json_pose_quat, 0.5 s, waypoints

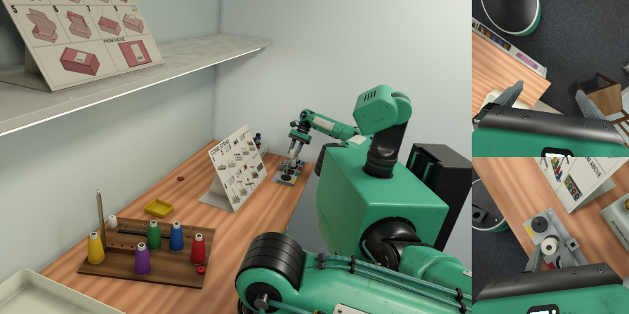R 47 -840 134, 31 26 -91, 65 -76 1, 32. L 432 487 386, 0 0 -100, 0 100 0, 110. Base. Camera 516 779 881, -9 -90 -43, -99 6 8
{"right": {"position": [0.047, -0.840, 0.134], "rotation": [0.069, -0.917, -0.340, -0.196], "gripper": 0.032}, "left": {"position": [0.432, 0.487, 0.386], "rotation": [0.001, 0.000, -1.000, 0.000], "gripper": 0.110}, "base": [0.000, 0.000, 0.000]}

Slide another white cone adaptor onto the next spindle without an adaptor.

{"right": {"position": [0.048, -0.836, 0.127], "gripper": 0.023}}
